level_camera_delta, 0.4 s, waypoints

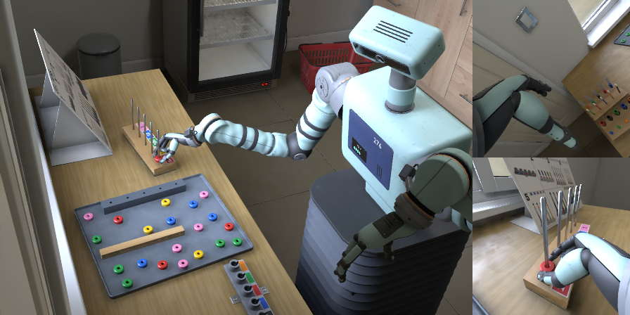R -174 1092 1373, -56 71 -44, -62 0 79, 11, tips 13 23 104, 13 57 105, 5 38 54. L 259 711 632, 0 100 0, 92 0 39, 81, tips 13 10 103, 18 -89 104, 3 -90 105. Base. Camera 1137, 4 62 79, 100 -6 0

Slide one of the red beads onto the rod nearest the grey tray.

R500501500500500500501t500499500i500501500m500500499 L500500500500500500500
